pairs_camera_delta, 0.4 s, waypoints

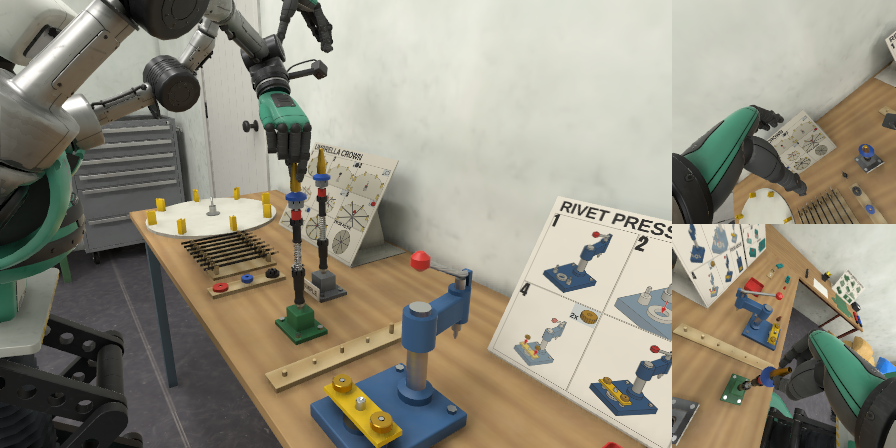R -69 -91 754, 1 95 32, 43 28 -86, 7, tips 15 32 124, 15 62 126, 6 45 63, -10 43 56, -22 42 51. L -70 -385 937, 1 95 32, -90 15 -42, 96, tips 15 12 123, 21 -106 124, 4 -106 125, -13 -107 122, -28 -104 102. Base. Camera 468, -1 -95 -32

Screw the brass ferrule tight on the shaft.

R: position x=+0 y=+1 z=+0 rotation rx=-0.6 ry=-45.9 rz=-15.1 grip=+5 thumb thumb_x=+0 thumb_y=-3 thumb_z=+0 index index_x=+0 index_y=+3 index_z=-1 middle middle_x=+0 middle_y=-1 middle_z=+5 ring ring_x=+0 ring_y=-2 ring_z=+6 little little_x=+1 little_y=-2 little_z=+5 | L: position x=+0 y=+0 z=+0 rotation rx=+0.1 ry=+0.0 rz=+0.0 | base forward=+0 left=+1 turn_left=+0.0
